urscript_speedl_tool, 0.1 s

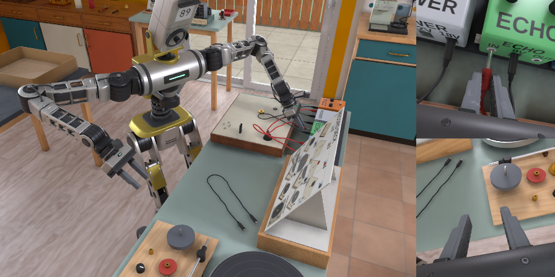R -228 768 854, 71 64 -31, -40 0 -92, 41. L 430 899 1370, 51 83 -21, -38 0 -93, 13. Base. Camera 948, -1 58 82, 100 1 0

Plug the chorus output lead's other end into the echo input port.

speedl(in_tool([0.000, 0.000, 0.000, 0.00, 0.00, 0.00]), a=5) # right
rq_move(160) # right
speedl(in_tool([0.021, -0.002, 0.015, 0.00, 0.00, 0.00]), a=5) # left
rq_move(255) # left
set_base([0.000, 0.000, 0.00])
